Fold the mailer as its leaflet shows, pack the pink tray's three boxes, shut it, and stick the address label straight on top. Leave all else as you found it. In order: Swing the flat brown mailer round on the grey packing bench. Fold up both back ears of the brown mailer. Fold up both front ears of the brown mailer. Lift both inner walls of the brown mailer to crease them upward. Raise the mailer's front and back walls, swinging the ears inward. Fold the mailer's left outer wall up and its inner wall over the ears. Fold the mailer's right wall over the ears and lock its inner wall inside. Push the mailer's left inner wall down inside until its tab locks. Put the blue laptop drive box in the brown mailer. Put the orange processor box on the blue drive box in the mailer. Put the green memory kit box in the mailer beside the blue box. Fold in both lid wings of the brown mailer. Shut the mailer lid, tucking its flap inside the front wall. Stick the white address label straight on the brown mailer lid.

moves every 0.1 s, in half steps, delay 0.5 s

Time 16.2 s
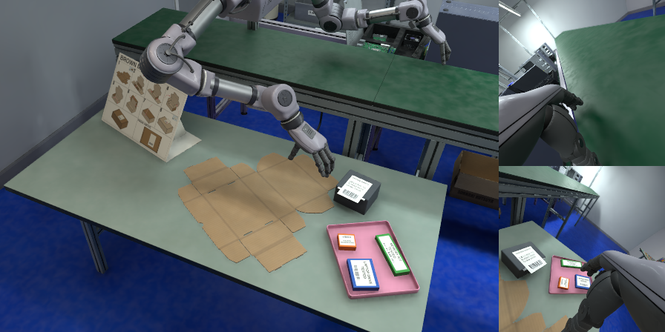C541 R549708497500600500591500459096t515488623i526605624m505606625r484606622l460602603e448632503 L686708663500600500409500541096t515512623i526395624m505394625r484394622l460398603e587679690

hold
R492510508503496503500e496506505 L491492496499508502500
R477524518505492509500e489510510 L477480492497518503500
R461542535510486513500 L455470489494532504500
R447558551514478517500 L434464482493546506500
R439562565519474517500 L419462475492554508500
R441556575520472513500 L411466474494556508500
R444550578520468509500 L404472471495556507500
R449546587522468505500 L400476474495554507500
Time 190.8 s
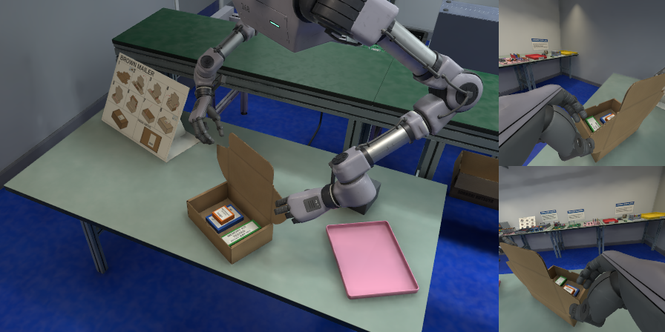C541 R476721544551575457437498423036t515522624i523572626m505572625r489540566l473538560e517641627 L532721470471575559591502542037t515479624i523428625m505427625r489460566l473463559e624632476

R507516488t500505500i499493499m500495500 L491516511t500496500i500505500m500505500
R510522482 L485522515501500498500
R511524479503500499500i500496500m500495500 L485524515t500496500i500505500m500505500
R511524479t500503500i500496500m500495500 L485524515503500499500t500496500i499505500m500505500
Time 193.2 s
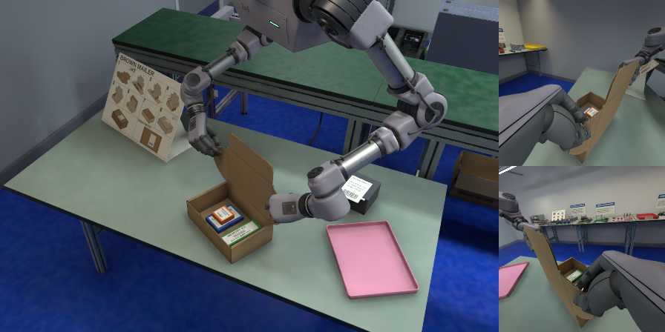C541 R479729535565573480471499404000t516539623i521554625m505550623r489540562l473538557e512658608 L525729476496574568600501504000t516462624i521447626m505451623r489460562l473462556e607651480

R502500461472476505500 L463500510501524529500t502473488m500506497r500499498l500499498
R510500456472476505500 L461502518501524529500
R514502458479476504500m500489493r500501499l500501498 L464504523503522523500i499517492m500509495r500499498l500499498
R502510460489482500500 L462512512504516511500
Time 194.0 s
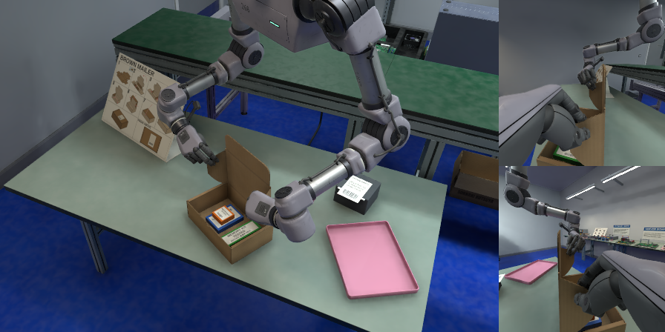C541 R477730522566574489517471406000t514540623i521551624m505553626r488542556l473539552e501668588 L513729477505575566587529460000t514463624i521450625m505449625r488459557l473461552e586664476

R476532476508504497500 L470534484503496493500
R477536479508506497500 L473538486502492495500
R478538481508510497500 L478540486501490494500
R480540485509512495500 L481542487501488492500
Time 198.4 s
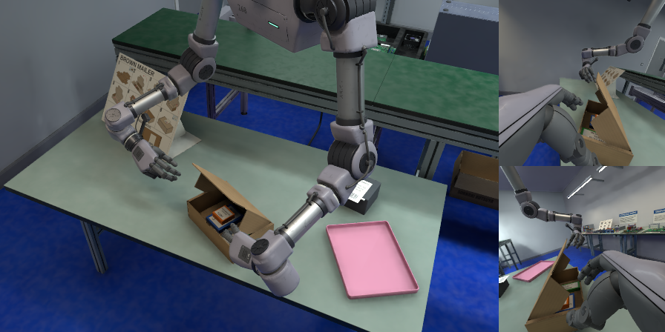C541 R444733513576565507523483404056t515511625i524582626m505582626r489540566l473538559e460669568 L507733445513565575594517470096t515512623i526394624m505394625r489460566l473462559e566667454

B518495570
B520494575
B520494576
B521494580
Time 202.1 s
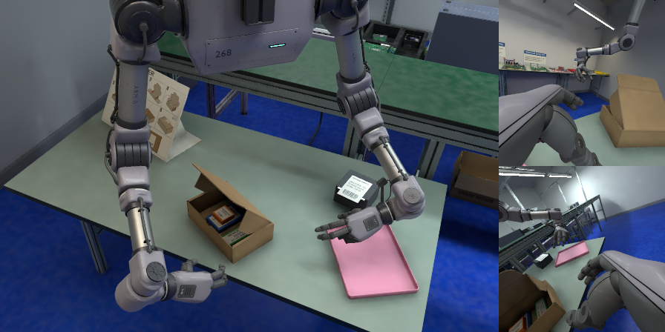C541 R476735427519549585593518469056t515511625i524582626m505582626r489540566l473538559e429670463 L561740470434565537564524573096t515512623i526394624m505394625r489460566l473462559e577666523

R479488558530532535500 L444500593469502495500
R479484558530534535500 L430492585467500494500
R479482558530536535500 L418486567465496495500
R480478555529536533500 L406482540461490494500
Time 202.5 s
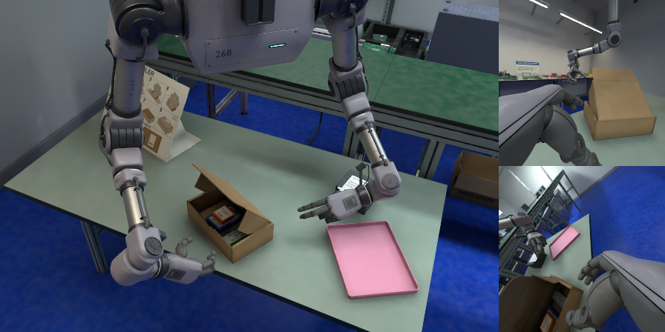C541 R471735442527534590575552459056t515511625i524582626m505582626r489540566l473538559e422666478 L551744491435570529566534567096t515512623i526394624m505394625r489460566l473462559e572660539

R484474552529536533500 L398478519459484493500
R485472550528536532500 L394474502461478489500
R485468548528538532500 L402470490463476486500
R485464544528540532500 L426472485470478484500
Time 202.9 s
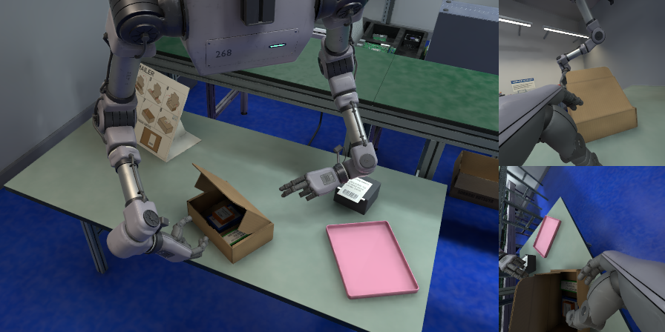C541 R467731455542522588546578458056t515511625i524582626m505582626r489540566l473538559e415659493 L537743509437577512568546557096t515512623i526394624m505394625r489460566l473462559e563651556

R487464540527538529500 L452478485480482487500
R493470532521532522500 L477488492490490493500
R495476522515524515500 L495496498496498498500
R498486510509512508500 L501500498
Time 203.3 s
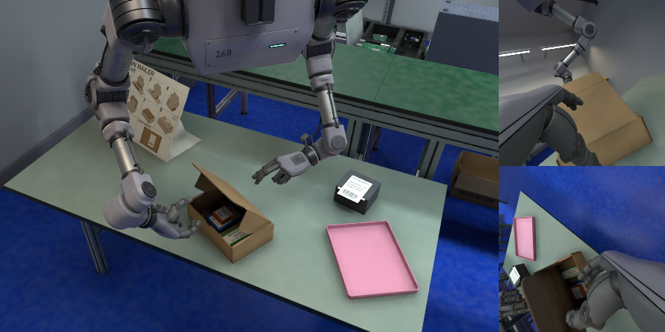C541 R464725466561517578514594469056t515511625i524582626m505582626r489540566l473538559e409649506 L515738511444580480564557551096t515512623i526394624m505394625r489460566l473462559e545641566

hold
R500500500500500500500
hold
hold
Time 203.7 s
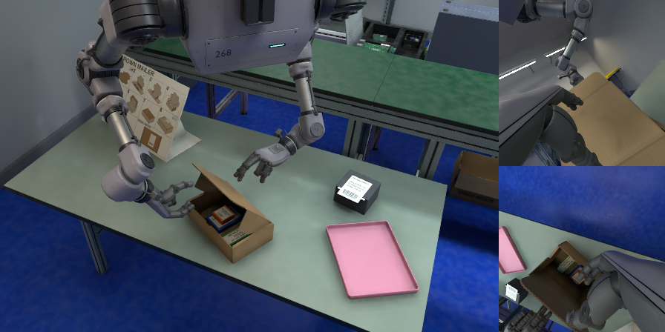C541 R462718473576519562488598486056t515511625i524582626m505582626r489540566l473538559e404639514 L506734509454581464564559550096t515512623i526394624m505394625r489460566l473462559e537637568

R504500500t500501500i500498500m500498500 L490506493
R506500501499498502500t500505500i500495500m500495500 L480514485500498500500
R506500501497496503500m500495500 L474520480500496500500
R508500501t500505500i500495500m500494500 L471520481
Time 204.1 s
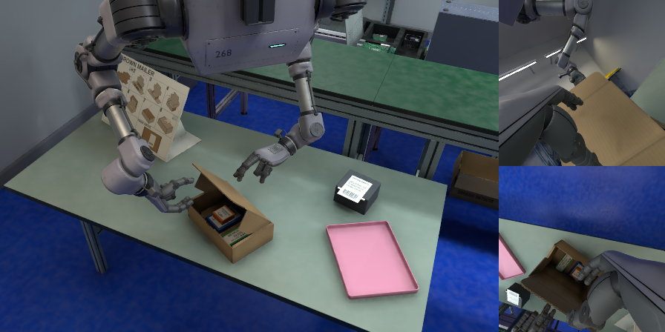C541 R462717474578519560485598488056t515511625i524582626m505582626r489540566l473538559e404638515 L506734508453581464564559550096t515512623i526394624m505394625r489460566l473462559e537637568

R507500503499498502500t500504500i500495500m500495500 L477516483
R507502503t500504500 L484512486
R509506504m500498499 L490510493
R507508505t501511498i500494499m500494498r500500498l500500499 L492508494
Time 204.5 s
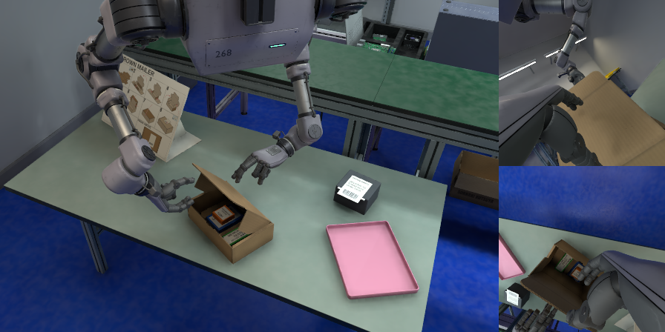C541 R463717474577520561484598488051t515514625i523579626m505580626r489540566l473538559e406639516 L503736506454581463563559550096t515512623i526394624m505394625r489460566l473462559e534639565

R507508505t500501500i500499500m500499500r500499500l500500501 L491510492501498498500
R507506505i500501500m500501501 L487512490
R507506505m500503501r500500501l500500501 L486516487501500498500
R505506504 L486518487
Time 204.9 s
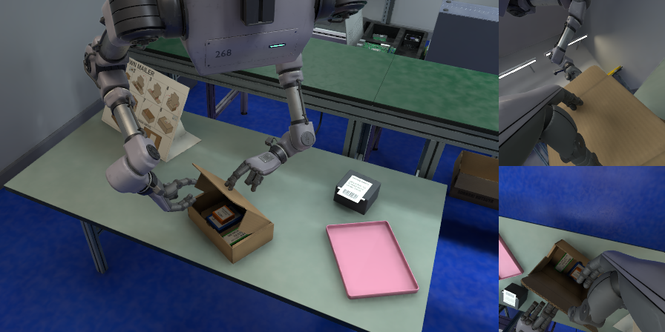C541 R464717475576521562483598487040t515519625i523574626m505574626r489540566l473538559e410640518 L499740503454581463563559551096t515512623i526394624m505394625r489460566l473462559e530642561

L491512492503500499500
hold
L498500499
R500500500 Lm500499501
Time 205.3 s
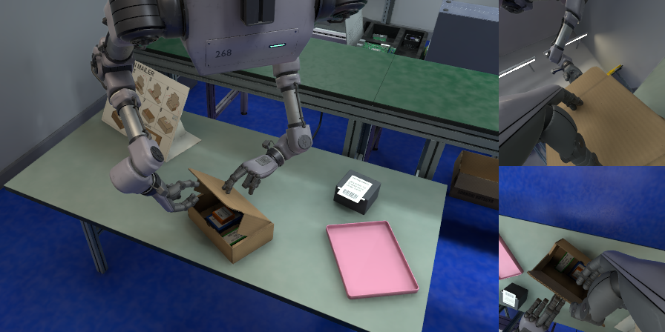C541 R466719476576521562483598487036t515521624i523572625m505573625r489539566l473538560e414641519 L497742501455581463563559551096t515512623i526394624m505394625r489460566l473462559e528644559

R502502501t500503500i500498500m500498500
R508512506t500507500i500495500m500495500
R515522511501500498500m500495500 Lm500499500
R520526515t500506500i500495500m500495500
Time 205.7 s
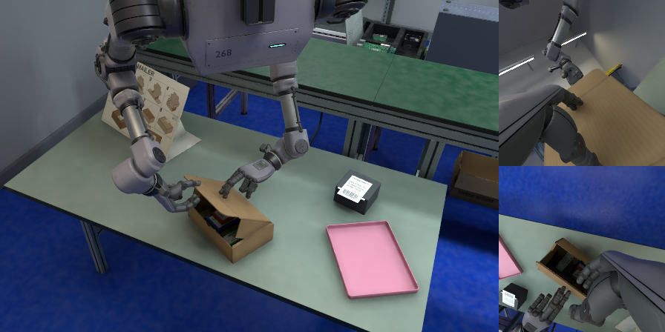C541 R466719477576521562483598487038t515520625i523573625m505573625r489540566l473538560e415642519 L495744500455582464563558552096t515512623i526394624m505394625r489460566l473462559e527645557

R519526517t500505500i499495500m500495500
R518522514t500505500i499495500m500495500 Lm500498499
R515514511t500505500i499494500m500495500
Rt500505500i499494500m500495500
Rt500505500i499494500m500495500 Lm500499500
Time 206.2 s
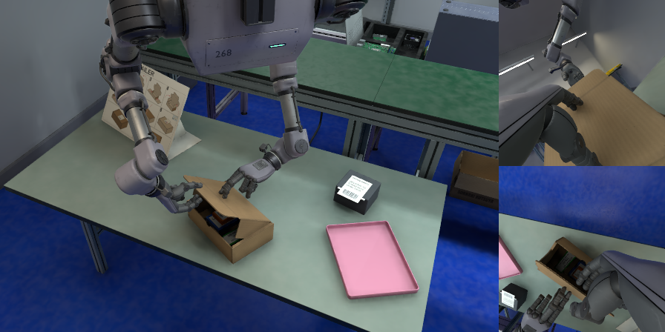C541 R469723478576520562484598487028t515526625i522569625m505569625r489540566l473538560e421644521 L495744500455582464563558552096t515512623i526394624m505394626r489460566l473462559e527645557

Rt500505500i499494500m500495500 Lm500501500
Rt500505500m500495500
R500500500501500498500t500505500i500499500m500494500
R500502500503500497500t500505499i500500499m500494499
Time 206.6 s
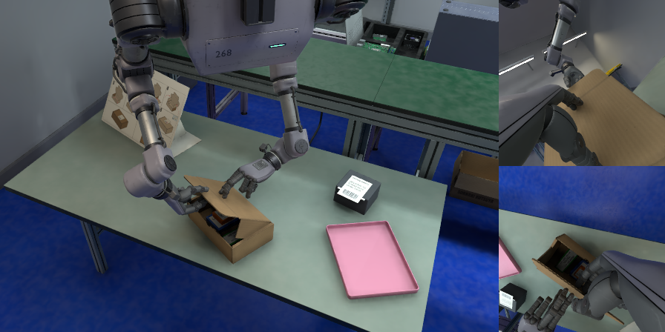C541 R472727481576520562484598487017t515531625i522564626m505564625r489540566l473538560e426645522 L495744500455582464563558552096t515512623i526394624m505393625r489460566l473462559e527645557

R500502500503500497500t500506498i500494498m500497498l500500499 Lm500501501
R499500502503500497500t502517493i499489496m500492495r500500497l500500498 L502504501497500501500m500501501
R500504500505500493500t503526488i499485494m500487492l500500497 L509514508491500511500
R498508499509500489500t503526487i499484494m500485492r500500497 L517524516483500523500
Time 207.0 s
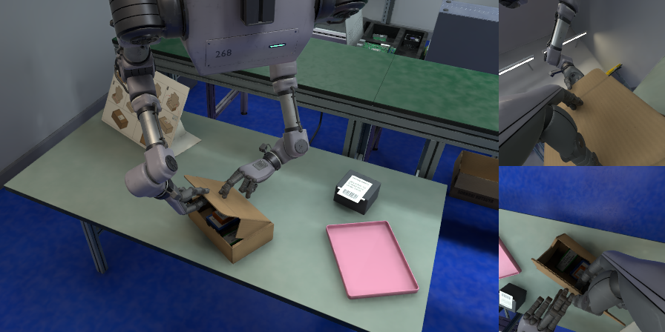C541 R472727481576521562484598487006t515537625i521558626m505558626r489540566l473538560e427645522 L495744500455582464563558552096t515512623i526394624m505393625r489460566l473462559e527645557

R499514497514500482500t503524488r500500497l500500497 L521526516481500522500m500503500
R498518499516500479500r500500497 L518518510486500518500m500501500
R498524499520500474500m500487493l500500498 L509512504492500509500t500504499
R502532501524500471500i499487495m500488494r500500497l500500498 Lm500499500
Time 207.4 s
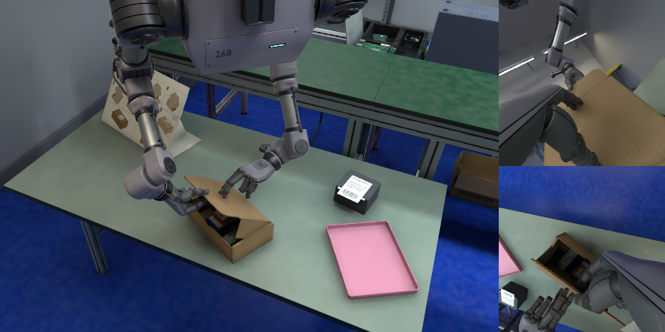C541 R472727481576517562486599489001t515540624i521556625m505557626r489540565l473538559e425646520 L495744500454580462562560551096t515512623i526394624m505392625r489460566l473462559e530647556

R505536504522500475500
R509540508519500478500t504526488m500490494r500501497l500501498
R512538512515500480500
R518536514514500482500
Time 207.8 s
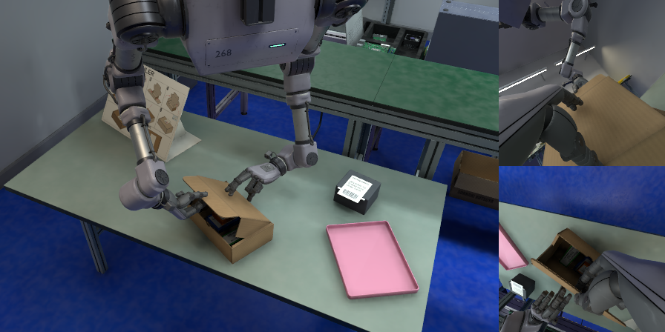C541 R471730481578500563500600500000t514540623i521554625m505555625r489540561l473538555e418651510 L499748503443568454552573543096t515511623i526394624m505395626r489460566l473462559e540656549

R522532519510498487500t505526488m500491495r500501499l500501498 Lt500497501
R526528520508498491500
R527524523508500492500t505524489i499488494r500501499
R525518522504500495500 Lt500495502
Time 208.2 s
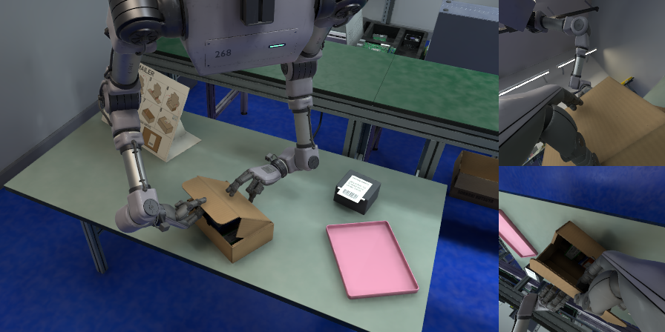C541 R471736481576477561518597515000t514540623i521553625m505553624r488541558l473538553e421660498 L499748503443567453552574543096t515515622i526394624m505394626r489460566l473462559e540656549

R520512515
R511506509t505523490i499485494r500501499l500501500 Lt500493502
Lt500493502
Lt500492503
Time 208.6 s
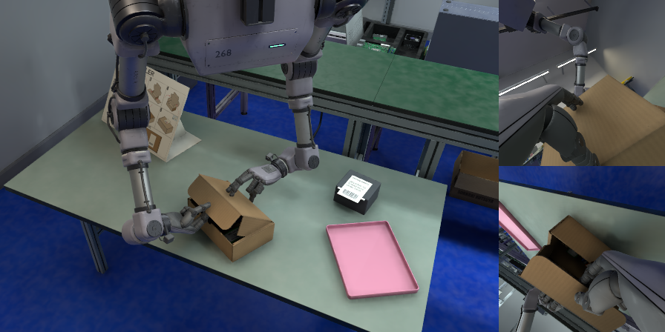C541 R475742483573464559528593523000t515542623i521554625m505554625r488542557l472539551e428665490 L499748503443568453552574543096t515515622i526394624m505394626r489460566l473462559e540656549

Rt503518493i499488495m500492495 Lt501491503
R508506506t501506498i500496499m500497499
R507508505t500500499i500501500m500501500 Lt501490503
R505510504t500500499 Lt501490503
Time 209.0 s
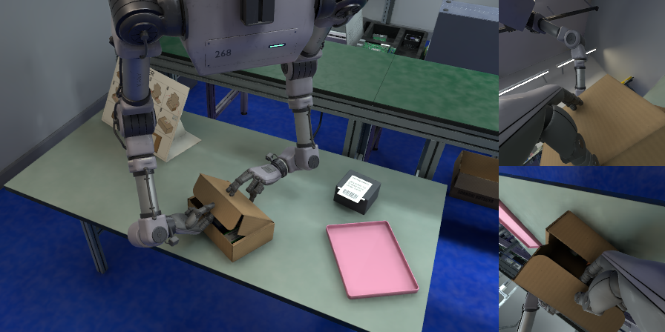C541 R477744485572462558530592524000t515542623i521555625m505554625r488543556l472540551e430666489 L499748503443568453552574543096t515516622i526394624m505394625r489460566l473462559e540655549

R503510503497500503500t501501500i500501500m500502500 Lt501491503
R501510503492500508500i500501500
R501510503490500513500t501502499i500503500m500504500
R498510504488500517500t501498499i501507500m500511500r500498503l500499502
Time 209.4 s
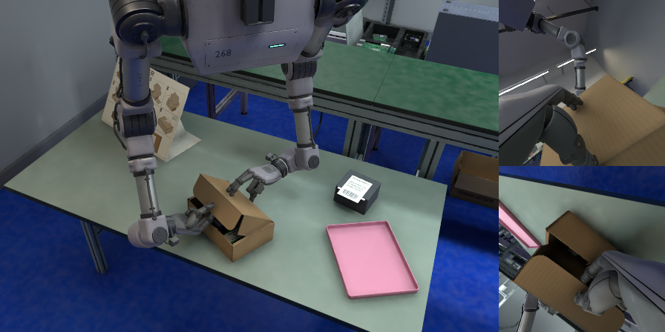C541 R477744485572462558530592524001t514539623i521556626m505554626r488543555l472540551e431666488 L499749503443568453552574543096t515514622i526394624m505394625r489460566l473462559e540656549

R497510501485500520500t502494499i501510500m500517500r500499505l500499504
R493512501483500523500t503490499i501511500m500524500r500499505l500499504 Lt500493502
R490512502482500525500t504486499i501511500m500529501r500499506l500499505
R488510503482500527500t504485499i501512500m500530500r500499505l500499504 L496500498
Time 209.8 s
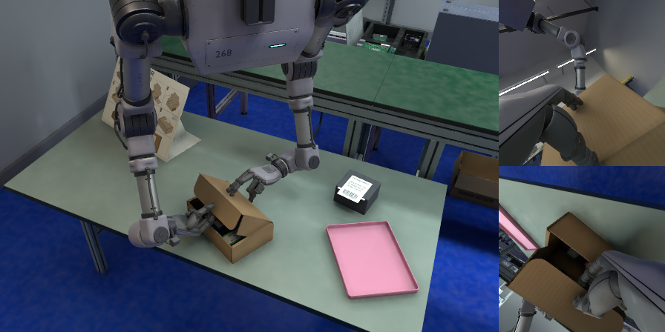C541 R477746485574467559526595520007t513533625i521557625m505553625r488543555l472540551e430665490 L499749503443568453552574543096t515512623i526394624m505394625r489460566l473462559e540656549

R486514502482500527500t504486499i501514500m500534500r500499505l500499504
R487512505482500525500t503491500i501511500m500530499r500499503 Lt499495501
R487512505484502526500i501512499m500528499
R485512504483502528500i500503500m500516502
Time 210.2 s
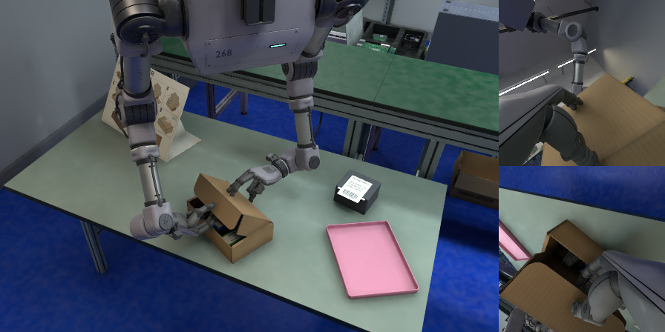C541 R478747484577486563511599508028t513521623i522567625m505561622r488542561l473539556e430661499 L499749503443567453552574543096t516511623i526394624m505393625r489460566l473462559e540656549

R483510504483500530500t501508501i500498500m500503503r500500499l500500499 Lt499495501m500501500
R485510504483500528500t500511501i500502501m500499503r500500498l500500498 Lt499496501
R489506504486502522500t500514500m500496501r500500497
R496502505t499513500i500501500m500496500r500500497l500500498
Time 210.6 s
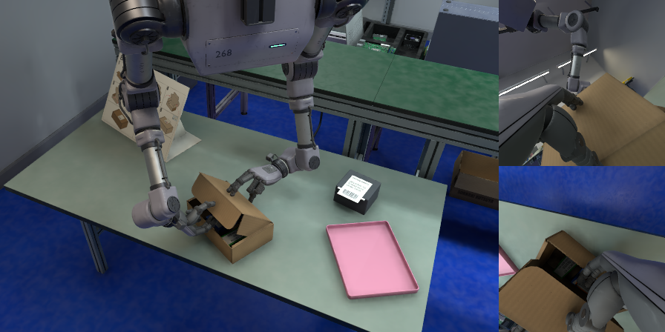C541 R476749483577510563494599492052t515508623i523573625m505576622r489540566l473538559e431657509 L499749503443567453552574542096t515511623i526394624m505393625r489460566l473462559e541656548

R498502505497500507500t499513499m500497499l500500498
Rt500513499i500499500r500500497l500500498
Rt500511499l500500498
Rt500505500i500501500m500500501r500500497l500500498 Lt500496501
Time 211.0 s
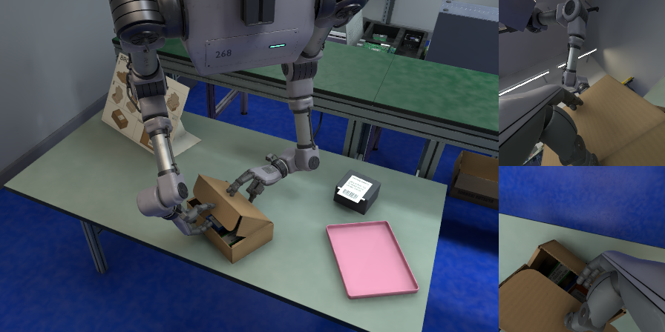C541 R474751482574529560478596481051t517509624i523572625m505577625r489540565l473538558e435654514 L499749503443567453552574543096t515512623i526394624m505394625r489460566l473462559e540656548

R500504504t500500501i500503500m500502501l500500498
R498512505502500501500t500498501i500504500m500503501r500501499l500501498 L497506497504500495500t501496501
R496524505t500497500l500501500 L495512496509500489500
R493532506t500498500i501507501m500506501r500501501 L493516497510500487500
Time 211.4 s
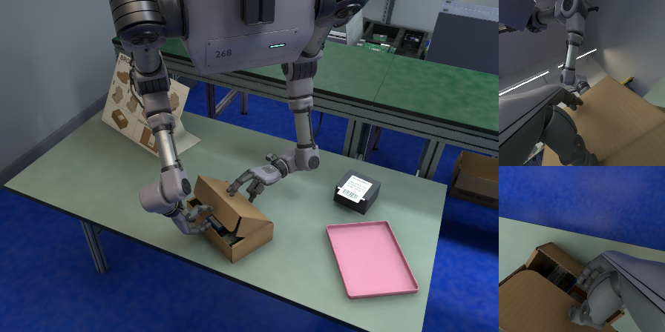C541 R474751482573534559474594478036t515521623i523572625m505573624r489540561l473538556e437652517 L499749503443567453552574543096t515512623i526394624m505394625r489460566l473462559e540656549

R493536506r500500502l500500502 L493518497509500489500
R495536507t500499500r500500503l500499502 L495518498508500491500t500499500
R497530501498500504500i500503500m500500501r500499506l500499505 L497518497507500490500
R496522498498500505500t499497500i500502500m500501500 L495520496507500490500t500499500m500503501
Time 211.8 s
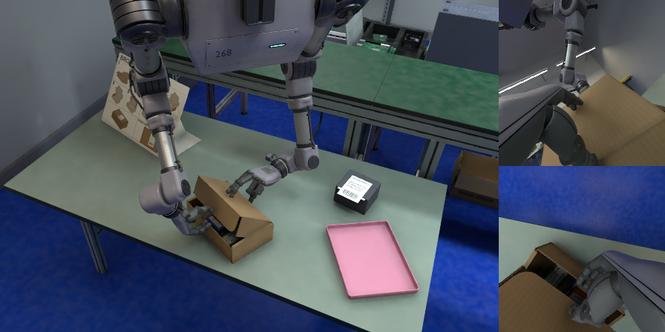C541 R473753481573533559475594479035t515518624i522566623m505571623r488541559l473539553e437653515 L499750503446571456555570545096t515510623i526394624m505393625r489460566l473462559e539655550

R495514498496500505500m500501500 L495526496509500489500t500498500m500504501
R483502488496500505500t499495501 L495530496512500488500
R472492479t499494501 L495532498510500487500m500507502
R469484476498498504500t499494501 L496530498509500489500i500503501m500509502
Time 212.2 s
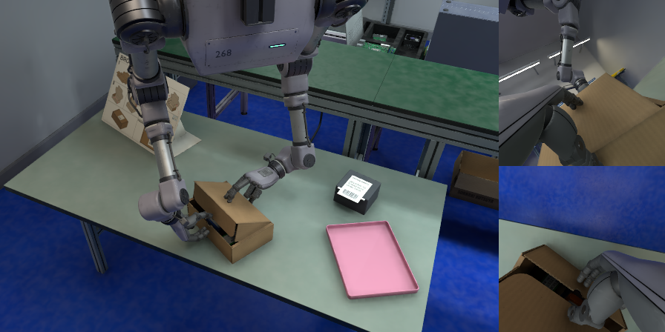C541 R472760481573534559474594479044t516518624i523577625m505577625r489541562l473538556e436656511 L498754502451578460560563549096t515510623i526394624m505391625r489460566l473462559e536654550

R466480472t500499500 L498528499508500492500m500509502
R471478476t500501499 L500524500504500495500
R478478481 L500520500t501499500i500503501m500509501
R484480486t500501500 L500516500i500503501
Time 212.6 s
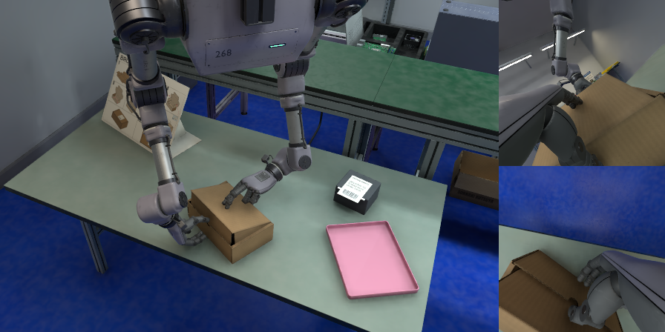C541 R469761479572536558471593477047t515516624i523578625m505578625r489540566l473538559e435657510 L497758502457583465564556552096t515509623i526392624m505389624r489460566l473462559e534654549

R488482488 L502514501i500504501m500509501
R493488495 L502510501501500498500t501498501
hold
Li500504502
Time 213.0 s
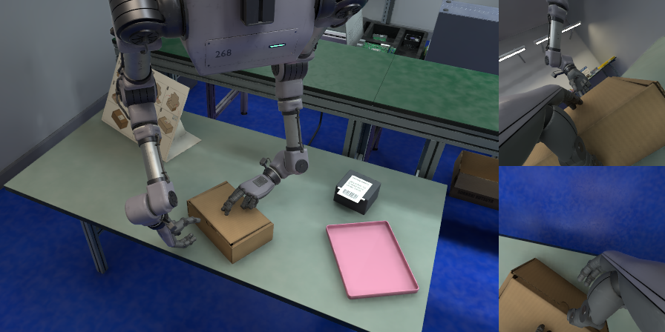C541 R462757474571538559470593477049t515514624i523578625m505578625r489540566l473538559e429656509 L497763501460586468567551555096t515509623i526393624m505392625r489460566l473462559e533656546

Lm500509502
hold
Lt500498500r500501500
Li500505501
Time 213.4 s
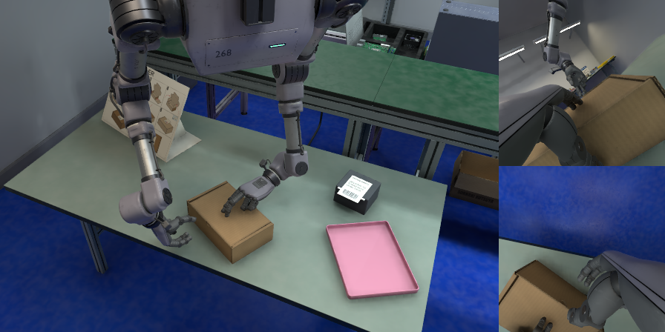C541 R460754472571538559470593477048t515515625i523578625m505578625r489540566l473538559e425655509 L497765501461586468567551554096t516509623i526393624m505393625r489460566l473462559e534657545

hold
hold
Lt499498501m500509502
Lt499497501i499506502
Li499508503m500510502
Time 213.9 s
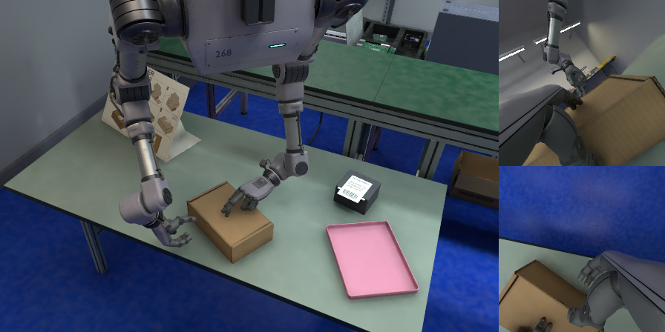C541 R460754472571538559470593477048t515515625i523578625m505578625r489540566l473538559e425655509 L497765501461586468567551554096t516509623i526394624m505393625r489460566l473462559e534657545

Rt500501500i500499500 Lt499497501i499509503r500500501
R506492496502498496500t500504500i500496500m500496500 L508488506t499498500i499510502
R515482491507492490500t500505500i500495500m500495500 L518462514i499510502
R527466499515486480500t500505500i500495500 L522440519t500499500
R534452513520482474500t500505500i500495500m500495500 L521430518t500503500i501495500m500495499r500500499
R535448531521482472500t500502500i500499500m500499500 L516434514t500504500i501491498m500492498
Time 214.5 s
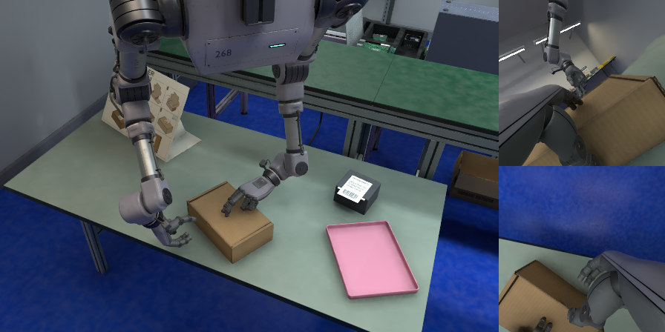C541 R460754472571538559470593477048t515515625i523578625m505578625r489540566l473538559e425655509 L497764501461586468567551554096t515510623i526395624m505393625r489460566l473462559e534657545

R533448545522484470500t501510498i500496499m500495499r500500499l500500499 L514438513500500500500i501491498m500492498
R526458546519488476500t500501500i500499500m500499500r500500501l500500501 L517466496497500497500
R517468536514492482500t500506499i500497500m500497500r500500499l500499500 L521500477493498495500
R511482520507496490500t500497501i500501501m500501501r500500501l500500501 L534524452489496491500
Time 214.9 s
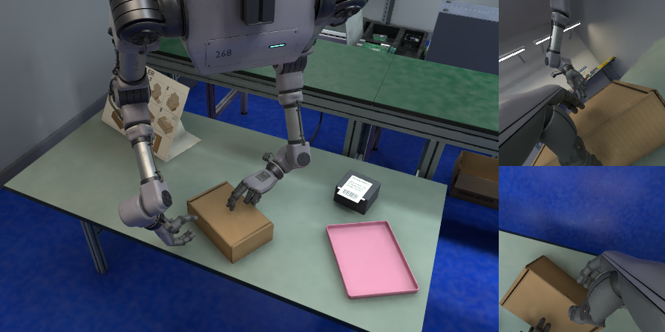C541 R464748472570526566481597482038t515520625i523573625m505573625r489540566l473538559e425656506 L500755504461587468567550555090t515508623i525404626m505403627r489460567l473462559e532648556

L547536438487494485500
Ri500501500 L545534441487494485500
L537524455490496489500
L522514475494498493500
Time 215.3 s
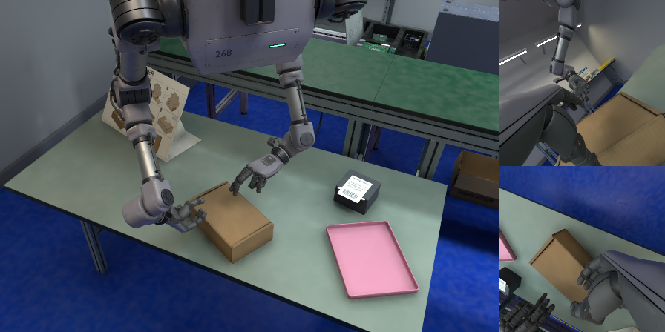C541 R470736482565502576502600496029t515525624i523570625m505570625r489540566l473538559e426656508 L504745505463587467568549554096t515512623i526394624m505394625r489460566l473462559e532642562

hold
hold
hold
hold
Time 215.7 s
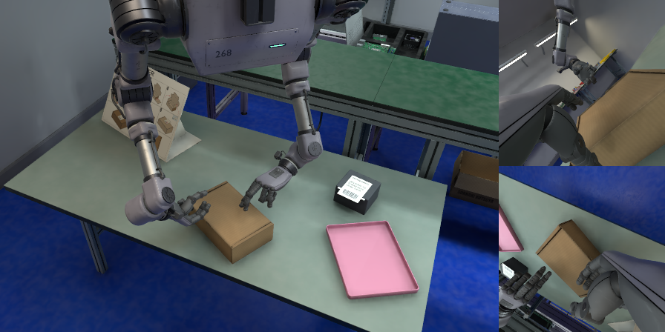C541 R471735483564499576505600497032t515524625i523570625m505570626r489540566l473538560e426656508 L514752492472586458570548552096t515512623i526394624m505394625r489460566l473462559e537650556

B501503499
L500500500 B502509497
B504516494
B506525491
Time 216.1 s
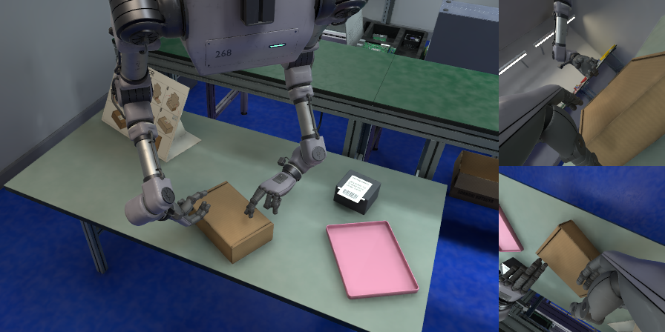C541 R471735484564499576505600497032t515523625i523570625m505570626r489540566l473538560e426656508 L516753490474586457571547552096t515512623i526394624m505394625r489460566l473462559e537650555

B509532489
B511539487
B512545485
B513550483
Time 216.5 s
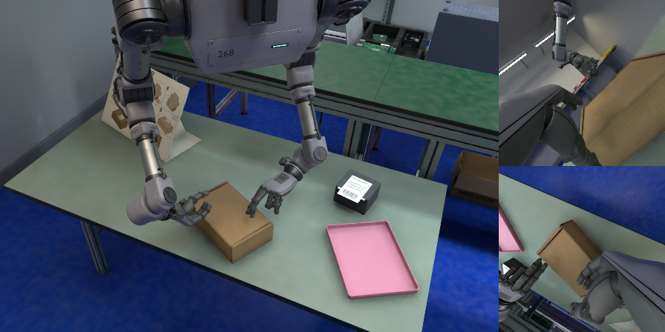C541 R475735484565499576504600497032t515523625i523570625m505570626r489540566l473538560e430656509 L519753490474586457572547551096t515512623i526394624m505394625r489460566l473462559e542650555

B515555481
B517560479
B518564478
B518566477
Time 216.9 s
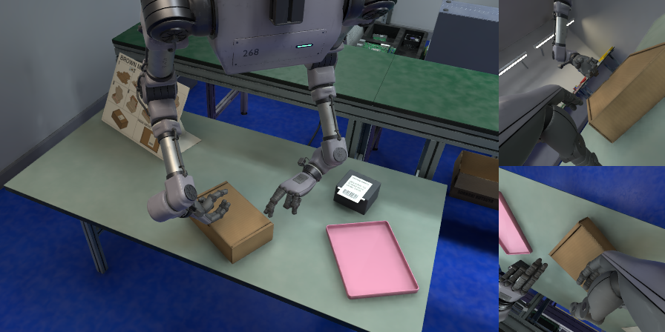C541 R492735486568499573504600497032t515523625i523570625m505570626r489540566l473538560e448656513 L536753490472586458574547548096t515512623i526394624m505394625r489460566l473462559e562650555

B518566477
B519568476
B519567477
B518565478
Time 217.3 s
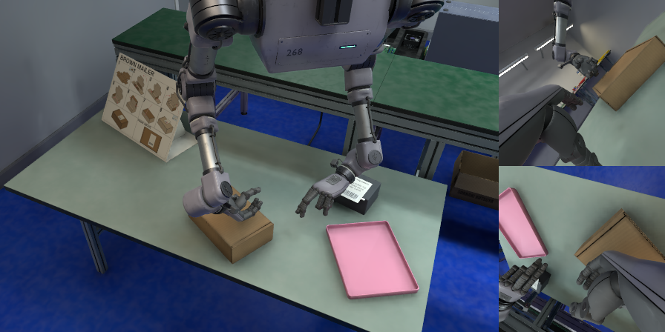C541 R518735488573499569504600497032t515523625i523570625m505570626r489540566l473538560e476656518 L563753490470586460576547544096t515512623i526394624m505394625r489460566l473462559e592650552

B517563478
B517562479
B516557481
B514552482
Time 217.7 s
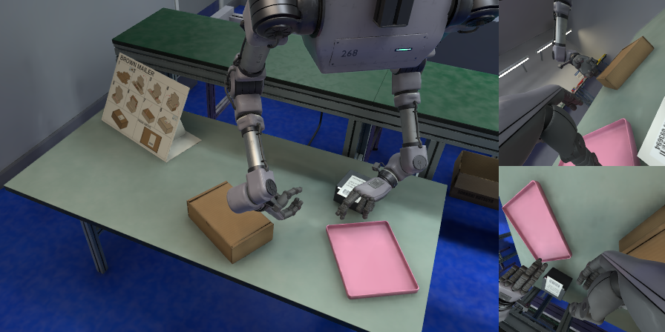C541 R549735488577499563504600496032t515523625i523570625m505570626r489540566l473538560e509656521 L594753487467586462579547538096t515512623i526394624m505394625r489460566l473462559e627650547

B512546484
B511540486
B509533488
B507527491
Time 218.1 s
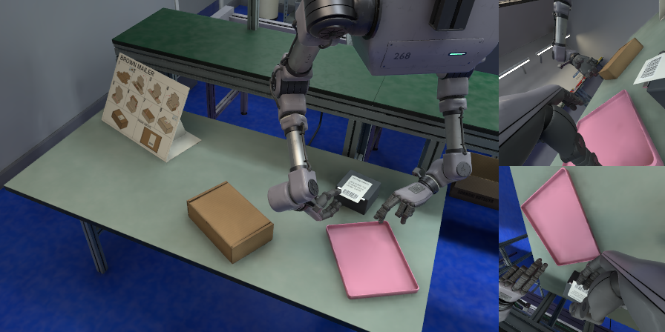C541 R577735487581499558504600496032t515523625i523570625m505570626r489540566l473538560e539656522 L621753482465586464582547533096t515512623i526394624m505394625r489460566l473462559e658650540

B505519494
B503511496
hold
hold
